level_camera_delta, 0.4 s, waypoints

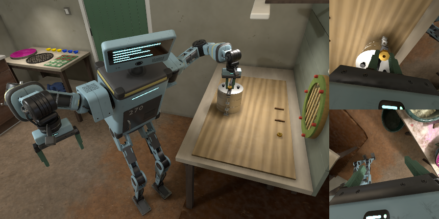R -391 545 528, 0 100 0, -79 0 -61, 110. L 370 724 1221, 1 100 0, -99 1 16, 27. Base. Camera 973, -4 58 81, 100 7 0

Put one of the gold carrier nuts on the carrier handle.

R500500500 L499522508500501501473 B500500500
